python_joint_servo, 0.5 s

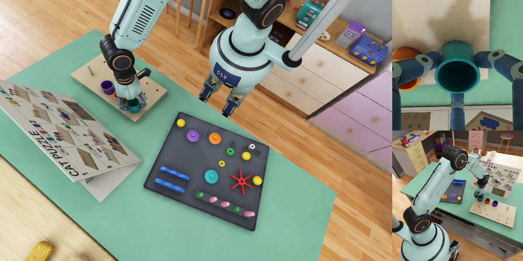R joints 22 40 96 4 37 -79, 472 -208 61, 0 -1 -100, 60 80 -1, 44, tips 0 -30 146, 25 15 146, -26 15 146. Torso joints 274. Base. Camera 697 154 688, -41 -13 -90, -57 81 14
arm.servo_j([0.392, 0.696, 1.671, 0.077, 0.645, -1.382])
arm.gripper.move(0.044)
arm.move_thumb(0.000, -0.030, 0.146)
arm.move_index(0.025, 0.015, 0.146)
arm.move_middle(-0.026, 0.015, 0.146)
torso.move(0.274)
base.move(0.000, 0.000, 0.000)

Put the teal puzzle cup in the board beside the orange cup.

arm.servo_j([0.391, 0.719, 1.668, 0.079, 0.624, -1.384])
arm.gripper.move(0.029)
arm.move_thumb(0.000, -0.017, 0.142)
arm.move_index(0.010, 0.006, 0.140)
arm.move_middle(-0.010, 0.005, 0.140)
